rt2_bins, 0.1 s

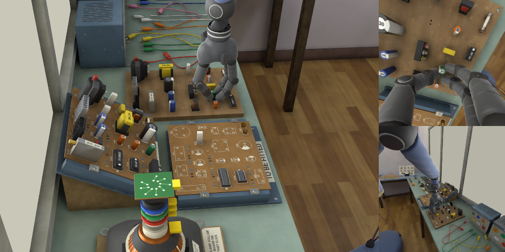R 712 -162 801, 0 0 -100, -86 -51 0, 5, tips 0 -16 176, 15 15 178, -15 8 177. Base. Camera 623 946 1591, 11 -76 -64, -99 -16 3

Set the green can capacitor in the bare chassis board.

0 128 128 132 128 128 128 255 128 128 128 128 128 128 128 128 128 128 128 128
